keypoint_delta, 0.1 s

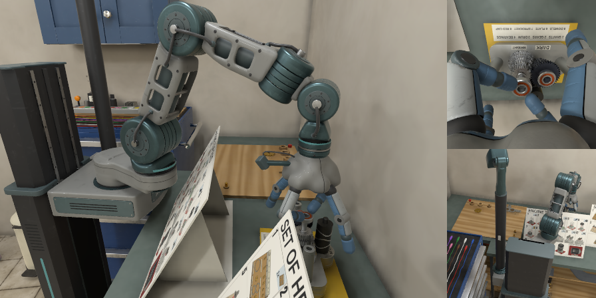R 173 352 485, 0 100 0, 78 0 62, 23, tips 0 -21 128, 98 0 156, 0 21 127, -98 0 156. Base. Camera 1292, 0 36 93, 100 0 0

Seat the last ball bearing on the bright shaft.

R500493500495501497504501504t500496500i504500498m500503500r496500498
